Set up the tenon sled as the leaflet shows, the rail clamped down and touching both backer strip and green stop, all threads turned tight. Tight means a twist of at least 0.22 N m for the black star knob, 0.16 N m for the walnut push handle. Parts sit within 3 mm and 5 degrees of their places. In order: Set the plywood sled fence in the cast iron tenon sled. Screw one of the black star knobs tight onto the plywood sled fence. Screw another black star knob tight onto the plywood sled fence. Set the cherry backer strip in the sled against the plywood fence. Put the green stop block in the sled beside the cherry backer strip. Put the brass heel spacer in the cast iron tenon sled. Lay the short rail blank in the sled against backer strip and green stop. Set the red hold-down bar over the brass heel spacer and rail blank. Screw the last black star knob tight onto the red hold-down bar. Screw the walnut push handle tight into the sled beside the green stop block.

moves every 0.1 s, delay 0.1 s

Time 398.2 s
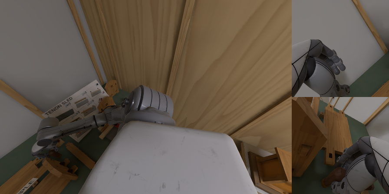C546 R346673294500600500419500441026t515528634i526569635m507570635r489543569e450624332 L334598225471591528566541437032t515473634i525425635m507426635r489425631e407593123 E419546

Rt500509498i499496499m500495498r500500497
Rt500509498m500494498r500500497
Rt501510498i499495499m500493498r500500497
Rt500510498r500501497
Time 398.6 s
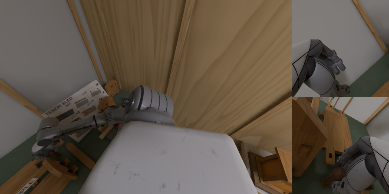C546 R346673294500600500419500441025t515528634i525569635m507570635r489544565e450624332 L334598225471591528566541437032t515473634i525425635m507426635r489425631e407593123 E419546

R501498500t500511498r500501497
R501493500t500511498i499495499r500501497
R502485500500500501500t501512498
R506474503500501502500t500512497m499493497r500501498
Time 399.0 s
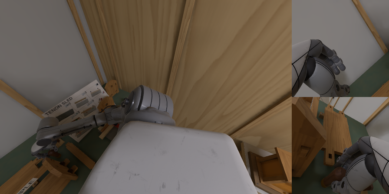C546 R346670294500600500419500441025t515528634i525569635m507570636r489545562e450624333 L334598225471591528566541437032t515473634i525425635m507426635r489425631e407593123 E419546

R513466508501502502500t500512497
R526463516501503505500t501513497i499494498m499492497r499502499
R539465523501504508500t501514497i499493498m500492497
R547469528501505508500t500514496
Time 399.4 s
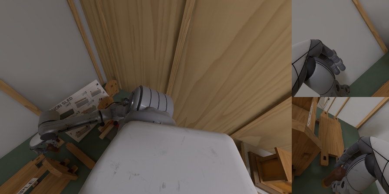C546 R356656300492600502417494444025t515528634i525569635m506570636r489547560e462625342 L334598225471591528566541437032t515473634i525425635m507426635r489425631e407593123 E419546

R549472531501505508500t500514496
R549475532501505507500t500514496
R549478533502504506500t500514497
R549482535502502504500t500514497
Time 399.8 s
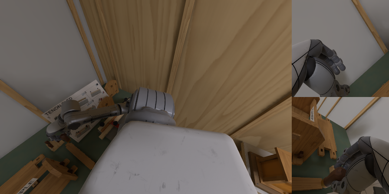C546 R376645313481598505414485450025t515528634i525569635m507570636r488547560e485624353 L333598225471591528566541437032t515473634i525425635m507426635r489425631e407593123 E419546

R548486537502501501500t500514497e551483524
R548490539503500498500t500514496e549477524
R547494539504499497500t500514496i500494498
R547496540504498495500t500514496
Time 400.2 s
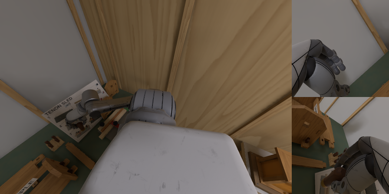C546 R396641329480598509414487450025t515528634i526568635m507570636r488547560e508615363 L333598225471591528566541437032t515473634i525425635m507426635r489425631e407593123 E419546

R546498541504497494500t500514497
R546498542504497493500t500514497
R546499542504497493500t500514497e540458514
R546499542504497493500t500514497
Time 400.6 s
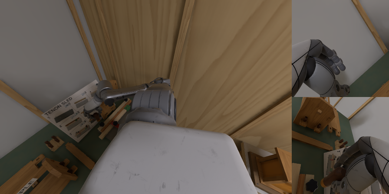C546 R415640347488598513416497446025t515528634i526568635m507570635r488547560e527597371 L333598225471591528566541437032t515473634i525425635m507426635r489425631e406593123 E419546

R546499541504497493500t500514497
R546498541504497493500t500514497
R546498541504497493500t500514497e531464500
R546498541504497493500t500514497e528472496
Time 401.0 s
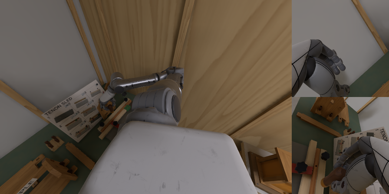C546 R434640365496598518419508442025t515528634i526568635m507570636r488547560e542580372 L333598225471591528566541437032t515473634i525425635m507426635r489425631e406593123 E419546

R546499541504497493500t500514497e525474495
R547499542504496493500t500514496e520476495
R546500541502492492500t500514496e516480496
R544503538499483492500t500514496
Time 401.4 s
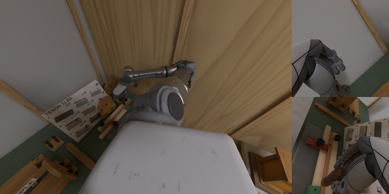C546 R454640382504597522425517436025t515528634i526568635m507570636r488547560e552571369 L333597225471591528566541437032t515473634i525425635m507426635r489425631e406593123 E419546

R539506533496475492500t500514497
R529508524493469494500t499514497
R521508516491467495500t499514497
R517508511490466497500t499514497
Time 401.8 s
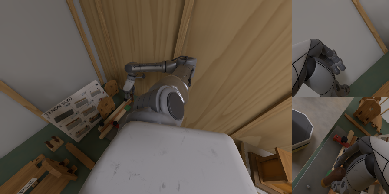C546 R467644393503599515459515410025t515528634i526568635m507570635r488547560e547568372 L333598225471591528566541437032t515473634i525425635m507426635r489425631e406593123 E419546

R515508508490466498500t499514497
R513510507491468500500t499514496
R512511506493472500500t499514496
R508512503496482500500t499514496
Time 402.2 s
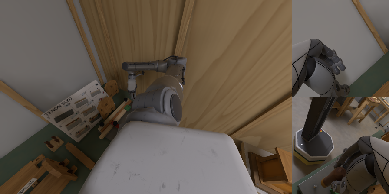C546 R472649396500600502505502400025t515528634i526568635m507570636r488547560e537571376 L333598225470591528566541437032t515473634i525425635m507426635r489425631e406593123 E419546

R504511501498492500500t499514497
R502506499t499514497
R501501499t499514497
Rt499514496
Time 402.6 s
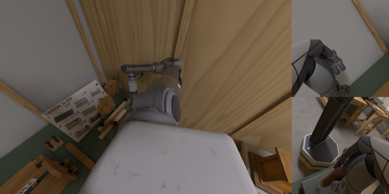C546 R473652396499600500512500401025t515528634i526568635m507570635r488547560e535573377 L333598225470591528566541437032t515473634i525425635m507426635r489425631e406593123 E419546

Rt499514496
Rt499514496
Rt499514497
Rt499514497
R501498498t499514497
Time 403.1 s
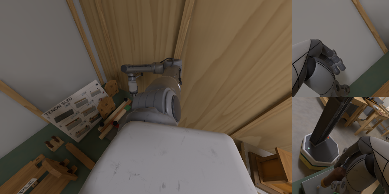C546 R473652396500600500512500401025t515528634i526568635m507570635r488547560e535573377 L333598225471591528566541437032t515473634i525425635m507426635r489425631e406593123 E419546

Rt499514497i498495499
Rt499514496
Rt499514496
Rt499514496
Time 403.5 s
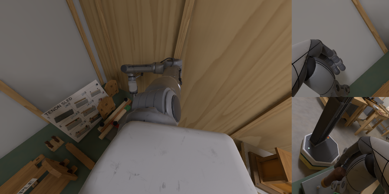C546 R473652396500600501512501401025t515528634i525569635m507570636r488547560e535573377 L333598225471591528566541437032t515473634i525425635m507426635r489425631e406593123 E419546

R501501499t499514497
R501505499501500500500t499514497
R501510499t499514497
R501515500t499514496
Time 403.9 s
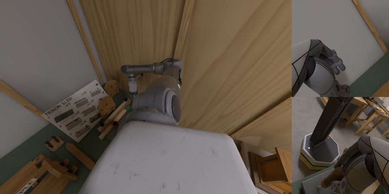C546 R473654396500600501512501401025t515528634i525569635m507570636r488547560e534575377 L333598225471591528566541437032t515473634i525425635m507426635r489425631e406593123 E419546

R502516500t499514496
R502513499501500501500t499514496
R501507499t499514497
R501502499t499513497
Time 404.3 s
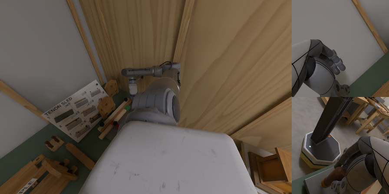C546 R473661396499600501512502401025t515528634i525569635m507570636r488547560e534579376 L333598225471591528566541437032t515473634i525425635m507426635r489425631e406593123 E419546

Rt499513497
Rt498514497
Rt498514497
R501500499t498514497
R501503498t498514496i500494498
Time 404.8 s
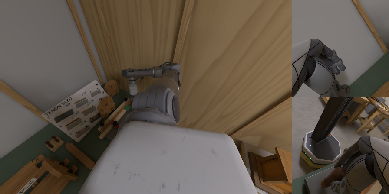C546 R473661397499600502512502401025t515528634i525569635m507570636r488547560e533579376 L333598225471591528566541437032t515473634i525425635m507426635r489425631e406593123 E419546

R501505498500500499500t498514496
R501505498t498514496
R501504499t498514497i499495499
Rt498514497
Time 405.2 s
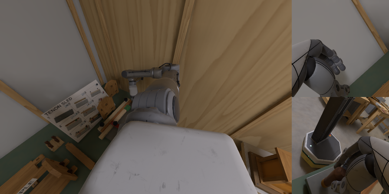C546 R473664396500600502512502401025t515528634i526568635m507570636r488547560e532581376 L333598225471591528566541437032t515473634i525425635m507426635r489425631e406593123 E419546

Rt498514497
Rt498514496
Rt498514496
R501499498t498514496
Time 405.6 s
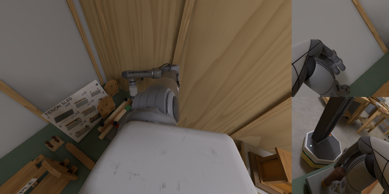C546 R473664396500600502512502401025t515528634i526569635m507570636r488547560e532581376 L333598225471591528566541437032t515473634i525425635m507426635r489425631e406593123 E419546

R501501499t498514496
R501503499t498513496
R501504499t498513496
Rt498513497
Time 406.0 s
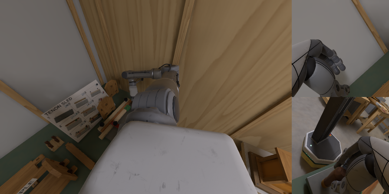C546 R473665396500600502512502401025t515528634i526568635m507570636r488547560e532582375 L333598225471591528566541437032t515473634i525425635m507426635r489425631e406593123 E419546

R501500499t498514497
Rt498514497m500492497
Rt498514497
Rt498514497
R501501499500507500500t499524493i498490497m499487495r500499501
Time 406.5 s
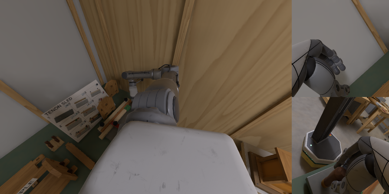C546 R473666397500600502512502401025t515528634i526568635m507570635r488547560e532582376 L333598225471591528566541437032t515473634i525425635m507426635r489425631e406593123 E419546

R501500499500519500500t501537485i497483494m499481491e509500497
R502500499500533501500t502540483i497482493m499479490
R502501498500546501500t502540483i497481493m499478490
R502500498500554500500t502539484r500501499e540500481
